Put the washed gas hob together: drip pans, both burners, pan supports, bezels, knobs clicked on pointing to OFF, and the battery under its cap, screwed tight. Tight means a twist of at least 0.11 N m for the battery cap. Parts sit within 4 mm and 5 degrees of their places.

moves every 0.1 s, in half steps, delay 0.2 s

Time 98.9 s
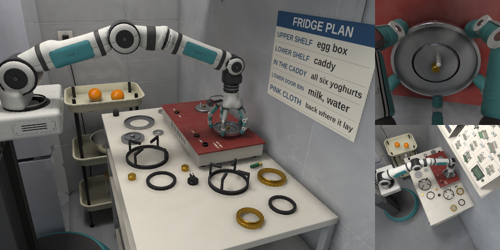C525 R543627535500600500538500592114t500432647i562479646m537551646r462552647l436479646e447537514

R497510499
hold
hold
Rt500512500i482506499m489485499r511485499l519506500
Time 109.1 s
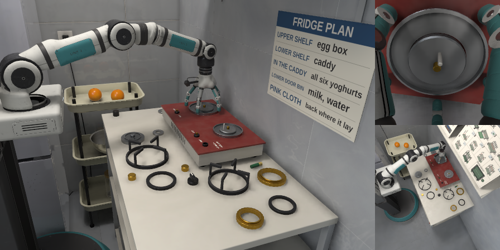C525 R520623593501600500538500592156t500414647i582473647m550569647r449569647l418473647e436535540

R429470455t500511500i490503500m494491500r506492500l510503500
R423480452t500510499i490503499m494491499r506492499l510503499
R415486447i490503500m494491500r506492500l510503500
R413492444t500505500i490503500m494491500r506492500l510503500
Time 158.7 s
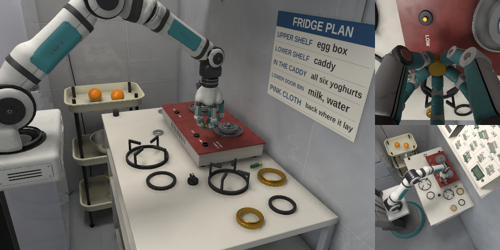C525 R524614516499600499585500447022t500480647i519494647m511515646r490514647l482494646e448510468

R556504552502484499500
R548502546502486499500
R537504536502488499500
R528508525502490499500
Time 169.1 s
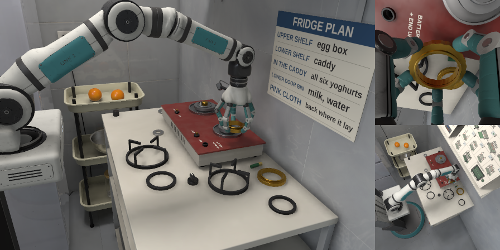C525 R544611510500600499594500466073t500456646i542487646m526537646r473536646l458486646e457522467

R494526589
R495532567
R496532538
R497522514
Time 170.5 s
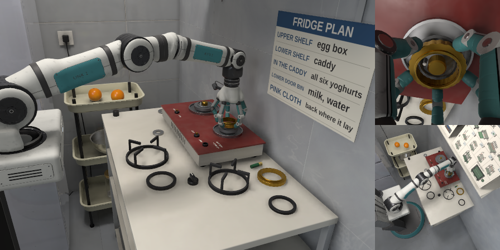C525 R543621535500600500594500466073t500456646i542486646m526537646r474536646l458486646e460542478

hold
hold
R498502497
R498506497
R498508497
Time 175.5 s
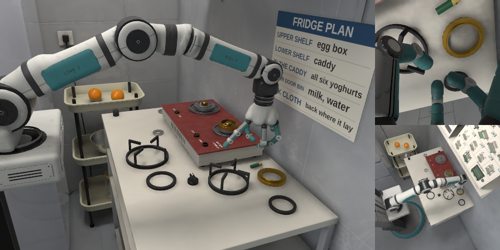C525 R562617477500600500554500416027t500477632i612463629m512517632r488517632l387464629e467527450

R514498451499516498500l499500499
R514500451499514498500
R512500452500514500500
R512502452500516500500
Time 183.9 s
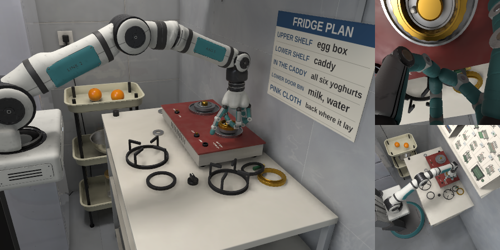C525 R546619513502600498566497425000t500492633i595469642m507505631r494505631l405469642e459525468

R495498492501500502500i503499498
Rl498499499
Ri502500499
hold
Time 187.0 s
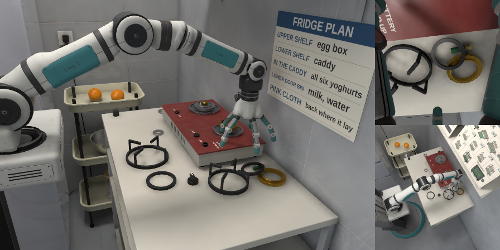C525 R555620492500600500577500437158t500406644i592470643m557578643r444577643l409471643e464526458

R533506439500484500500t500506501i489504502m493491502r506492502l510503502
R531506440500486500500t500505501i491503501m494492501r506492501l509503501
R531508440500486500500t500504500i491503500m494492500r506492500l509503500
R531510440499486498500t500504500i491503500m494492500r506492500l510503500
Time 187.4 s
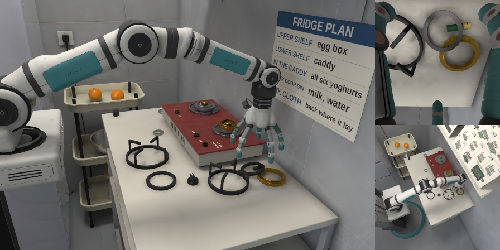C525 R562621479499600500584501446151t500415647i579475647m549567647r451567647l422475647e468531452

R529514441499486498500t500507500i490503500m494491500r506491500l511503500
R530518443500486500500t500509500i490503500m494492500r506491500l511503500
R529524444500486500500t500510500i489503500m494491500r507491500l511503500
R526530451500488500500t500509500i489503500m494491500r507491500l511504500
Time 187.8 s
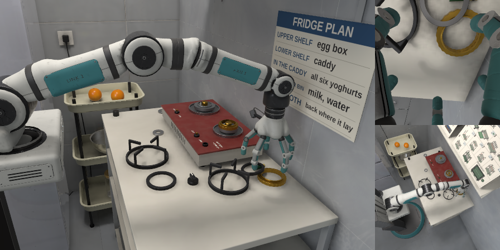C525 R570625466500600500590500456130t500422647i567478647m542557647r458557647l434479647e472539446

R519534462500490500500t500509500i491503500m494492500r503496500l504501500
R510536475t500509500i496502500m497497500r503496500l504502500
R505526485501498497500t500509500i497501500m498498500r502497500
R501516494501498497500t500498500r501498500l502501500
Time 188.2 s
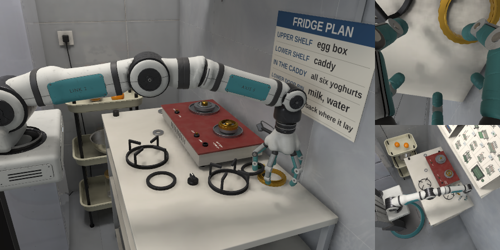C525 R574633457499600500593501463109t500434647i557481647m535548647r464550647l442481647e476550443

R497506499t500504500i488504499m493490499r507490499l512504499
Rt500499500i499500500m499499500r501499500l501500500
Rt500505500
Rt500504499m503504500
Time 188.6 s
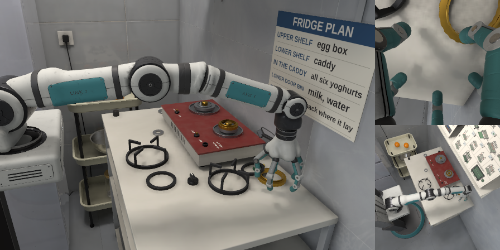C525 R575635457500600500593500464096t500438647i550484646m531543647r468543646l450484646e476551442

hold
Rt500502500r499501500
hold
R496498500
hold
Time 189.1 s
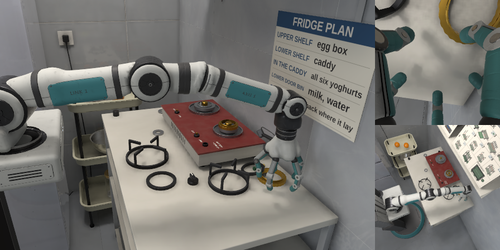C525 R575635457500600500593500464100t500442647i555482647m534547647r466547647l445482647e476551442

hold
hold
R497512499
R497526502498500501500
R497534502
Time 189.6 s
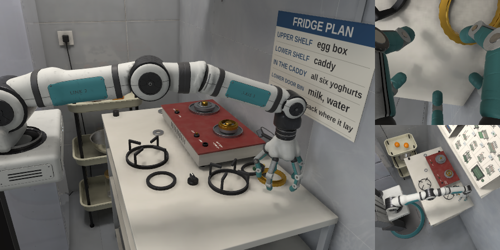C525 R575635457500600500593500464100t500442647i555482647m534547647r466547647l445482647e476551442

R497534499
R498530497
R498522497
R496512490
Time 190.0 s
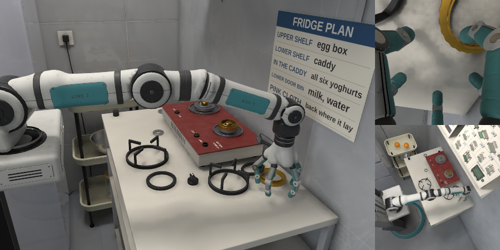C525 R574643458499600499593500464100t500442647i555482647m534547647r466547647l445482647e476558443

R494506483
R492502476
R492498472
R493498469
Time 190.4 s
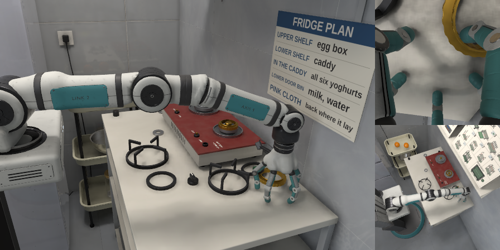C525 R574646455500600500593500464100t500442647i556482647m534547647r466547647l445482647e476556441

R493498469i499501500
R494496471
R494496471
R492498472i498501500
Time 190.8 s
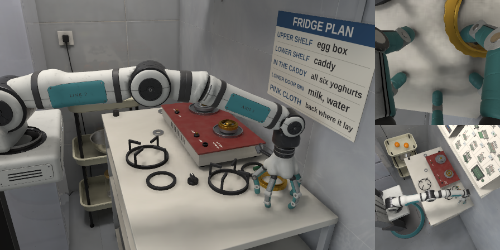C525 R573646449500600500593500464100t500442647i556482647m534547647r466547647l445482647e476552438

R492498472
R494498471
R494496471i498500499
R494494483
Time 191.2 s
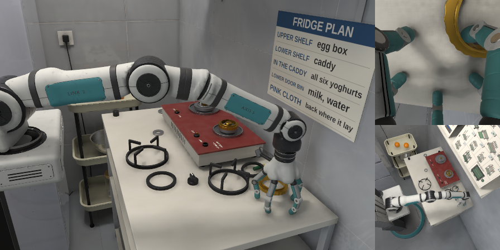C525 R572646443500600500593500464100t500442647i556482647m534547647r466547647l445482647e476548436

R497492495
R498492501
hold
Ri501500501
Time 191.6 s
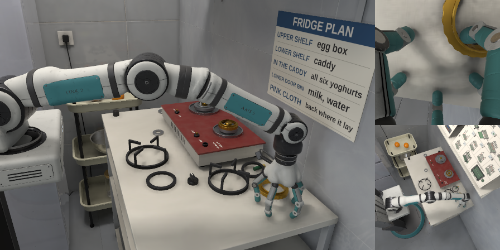C525 R571646440500600500593500464100t500442647i554482646m534547647r466547647l445482647e476547435

hold
R497496499t500499500i502499501m501501500r499502500l498499500
R498482501t500495500i505498500m503504500r497504500l495498500
R499462506
R499444524502504499500t500497500
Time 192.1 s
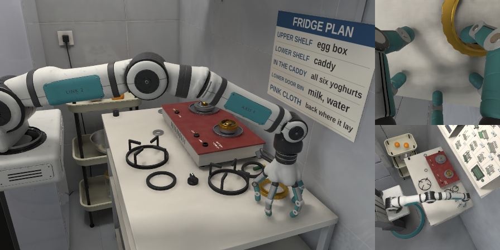C525 R571644440500600500593500464103t500440647i556482647m535548647r465548647l444482647e476546435

R502436548502508499500
R505456575500510500500
R506486588500512500500
R503510569500510500500
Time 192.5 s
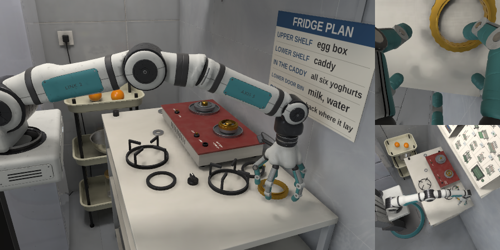C525 R572632450500600500591500459109t500437647i560480647m537551647r463550647l440481647e474542439

R501516539500506500500
R498510515
hold
hold
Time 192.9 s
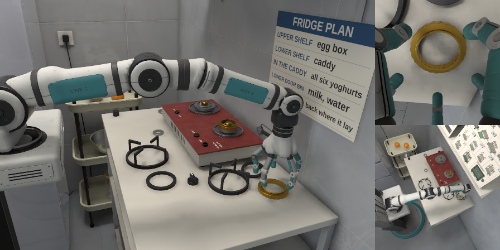C525 R573635461500600500589500454109t500437647i560480647m537551647r463550647l440481647e475549444

hold
R500512500
R501526502
R500538500
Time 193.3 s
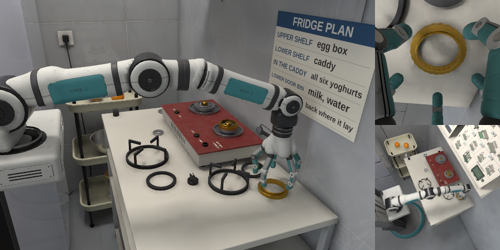C525 R573636461500600500589500454109t500437647i560480647m537551647r463550647l440481647e475550444

R499540498
R496534498
R497522499t500501500i498501500m499499500r501499500l501501500
R496512498t500505500i495502500m497496500r503496500l504502500
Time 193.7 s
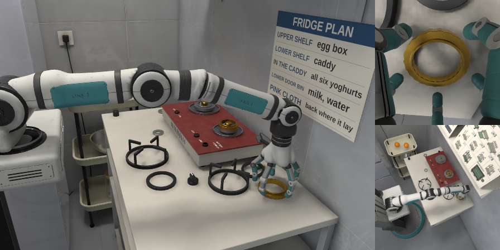C525 R574645461500600500589500454109t500437647i560480647m537551647r463550647l440481647e476556445

R496504498
Ri495502500m497496500r503496500l505501500
Rt500504500i495501500m497496500r503496500l505501500
Rt500504500i495501500m497496500r503496500l505501500
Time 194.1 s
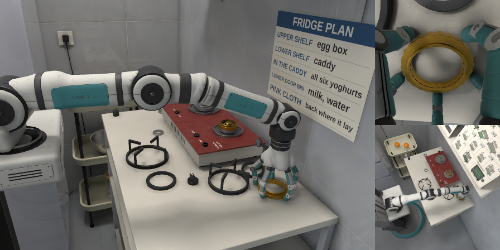C525 R573647461500600500589500454100t500442647i555482647m534547647r466547647l443482647e476557445

Rt500505500i499500500m497496500r503496500l505501500
Rt500499500m500499500r500500499l505502500
Rt500504499i494502499m497496499r503496499
Rt500511498i484505498m491488498r509488498l514505498
Rt500518496i476508495m485480495r514480495l522507495
R498496501t500518497i475508495m485479495r515479495l525508495
R498484501
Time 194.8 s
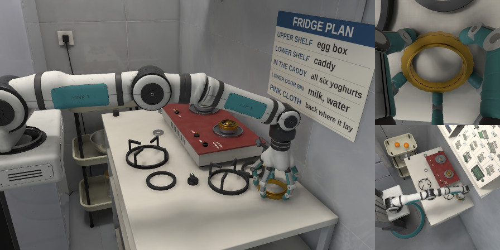C525 R573647461500600500589500454093t500445646i552483646m532544646r468544646l448483647e476558445

R495466503t500517497r515480495
R488438515
R480420529
R473420548
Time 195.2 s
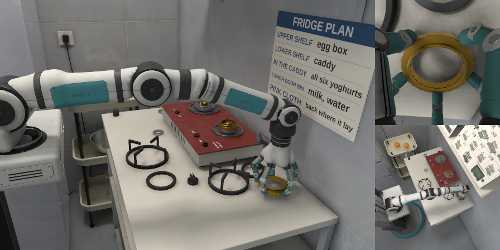C525 R573640463500600500589500454093t500445646i552483646m532544646r468544646l448483646e475551445

R464430563
R459442573
R457452579
R455464583
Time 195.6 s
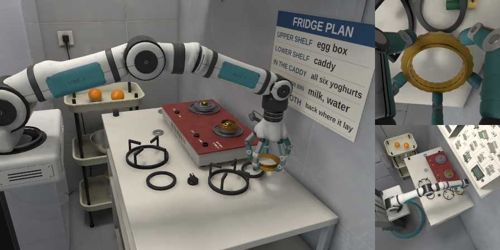C525 R566625476500600500589500454093t500445646i552483646m532544646r468544646l448483646e470536451

R454470585
R454474585
R453478586
R453484586
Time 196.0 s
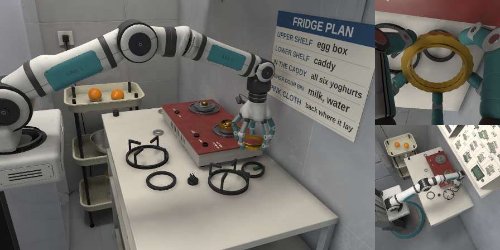C525 R556618496500600500589500454093t500445646i552483646m532544646r468544646l448483646e464529460

R453486586
R453488586
R453490586
R453494584
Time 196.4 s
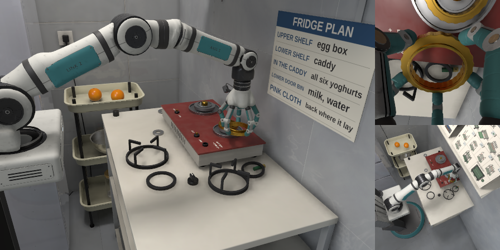C525 R546615516500600500589500454093t500445646i552483646m532544646r468544646l448483646e459527468

R456494577502500499500
R470494557
R481496533
R490498514
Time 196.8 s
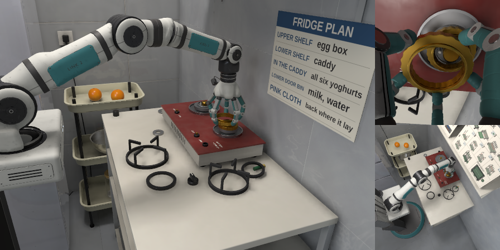C525 R538615533501600500589499454093t500445646i552483646m532544646r468544646l448483646e456529476

Rm487479495r515480495
hold
hold
hold
hold
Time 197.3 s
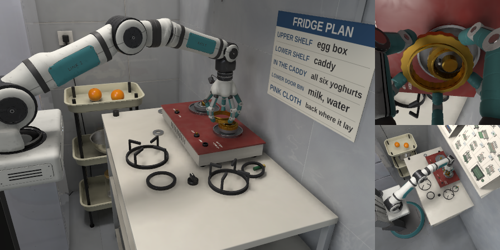C525 R537615536501600500589499454093t500445646i552483646m532544646r469544646l448483647e455529477

R500496496
hold
R500496496
hold
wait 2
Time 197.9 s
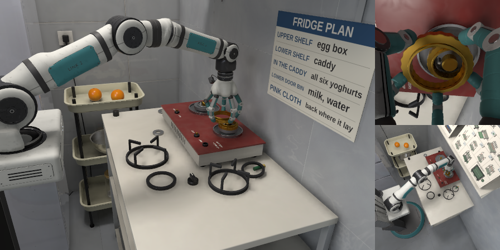C525 R537615535501600500589499454093t500445646i552483646m532544646r469544646l448483647e455529477

B500507500
B500518500
B500531500
B500541501
B500549501
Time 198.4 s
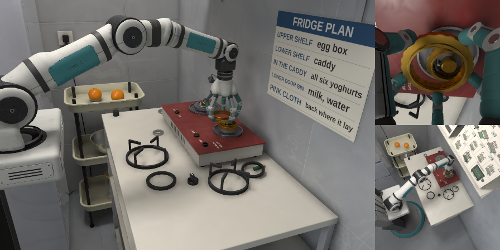C525 R536615539501600501589500454093t500445646i552483646m532544646r469544646l448483647e453529484

B500555501
B500557501
B500556501
B500553501
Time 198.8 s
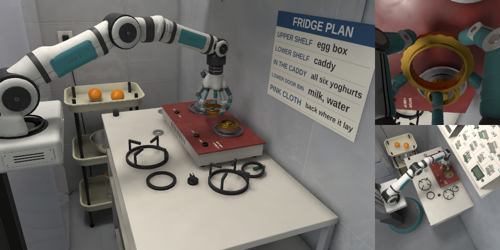C525 R527615562501600500589500454093t500445646i552483646m532544646r469544646l448483647e445529507

B500547501
Rm486479495l523506495 B500538500
B500527500
B499514500
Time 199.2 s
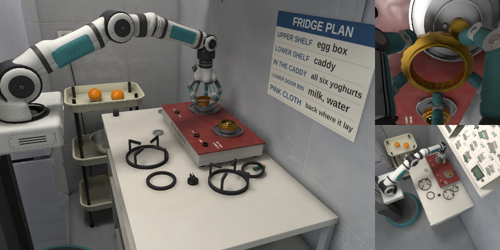C525 R519615584501600500589499455093t500445646i552483646m532544646r469544646l448483647e438529527

hold
hold
hold
hold
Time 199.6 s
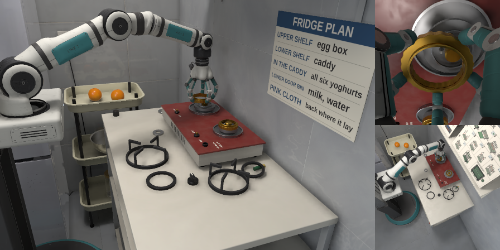C525 R518615588501600500589499455093t500445646i552483646m532544646r468544646l448483646e436529529

hold
hold
hold
hold
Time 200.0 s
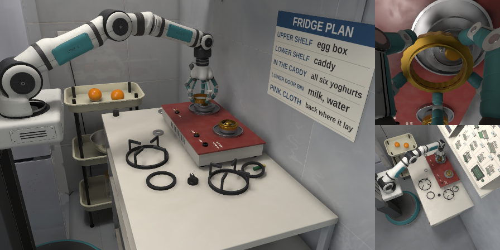C525 R518615589501600500589499455093t500445646i552483646m532544646r468544646l448483646e436529530

R505498504
R512500511
R521512518
R523520518
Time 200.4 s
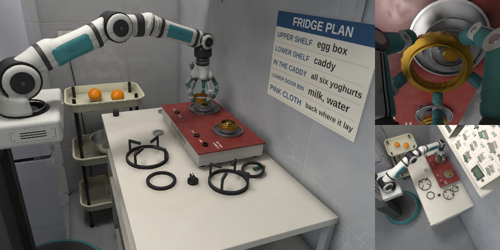C525 R519615590501600500589500455093t500445646i552483646m532544646r468544646l448483646e437533531

R514524510500502500500
R504518502
R499506498
hold
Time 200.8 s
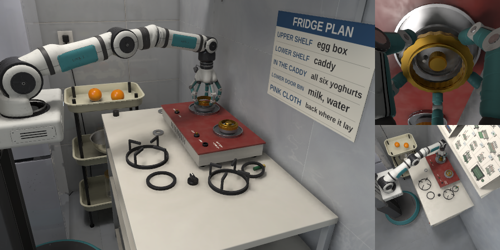C525 R523620593500600500589500454093t500445646i552483646m532544646r468544646l448483646e440546533

R498496497
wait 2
R498500497
R496506498
R496508498
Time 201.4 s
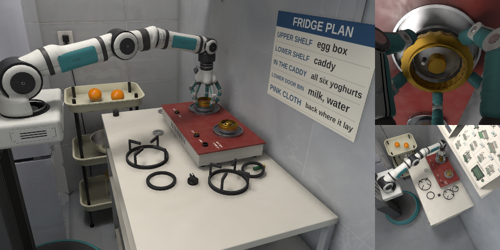C525 R523621593501600500589500454093t500445646i552483646m532544646r468544646l448483646e440546533

R496508498
R497506495
R497502495
hold
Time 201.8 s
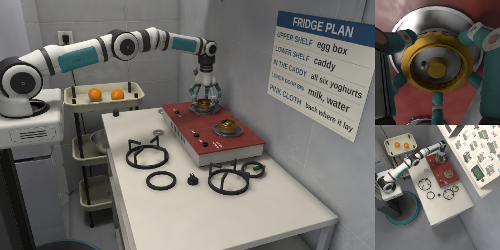C525 R523623593501600500589500454093t500445646i552483646m532544646r468544646l448483646e440547533

hold
Rt500511498i484506497m490486497r510487497l516504497
Rt500503500i496501500m498497500r502497500l504501500
R498498497t500499500i501500500m500501500r500501500l499500500
hold
Rt500499500m501500500r500501500l499500500
R498496497i501500500m501500500
R498482497t500496500i503499500m502502500r498502500l497499500
R500464493t500494500i506498500m504505500r496505500l494498500
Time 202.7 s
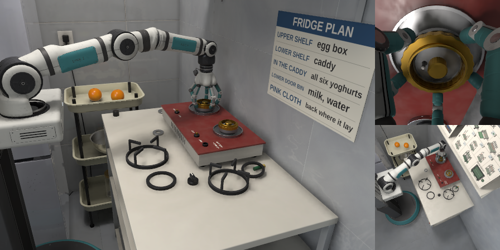C525 R523623593500600500589500454097t500443646i554482646m533546647r467546646l446483647e440547533

R511450472500504500500t500495500i505498500m503505500l495498500
R523450446501508502500t500503500i498501500m498498500r501498500l502501500
R534460422501510502500t500508500i492502500m495493500r505493500l508503500
R541476408500514500500t500512500i489504500m493490500r507490500l511504500
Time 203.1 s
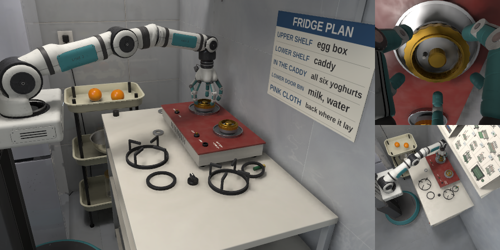C525 R525616589500600500588500452107t500438647i559481647m536550647r464550646l442481647e441541530

R545488403500516500500t500512500i489504500m493491500r507490500l511504500
R545492403500514500500t500512500i489504500m493491500r507490500l511503500
R544498401500514500500t500511500i489503500m493491500r507490500l512503500
R544498401500514500500t500504500i496501500m498497500r502498500l504501500
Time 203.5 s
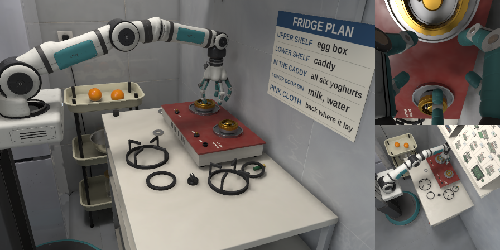C525 R534611570500600500582500443082t500451647i548485647m529540647r471540646l453485647e445536520

R544502404500514500500t500505498i492502498m495494498r504494498l508502498
R541506411499514498500t500501500i499500500m499499500r500499500l501501500
R530510434499510498500t500504500i496501500m498497500r502497500l503501500
R518512461500506500500t500501500i498501500m499498500r501498500l502501500
